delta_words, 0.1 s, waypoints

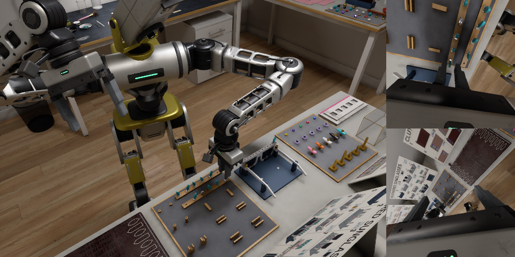R -217 366 459, 31 90 -32, -94 34 6, 110. L 66 734 612, 0 100 0, -58 0 82, 19. Base. Camera 799, -3 66 75, 100 5 0

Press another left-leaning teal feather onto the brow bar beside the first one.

R right 0 L down 4 tipaway 0 B500500500
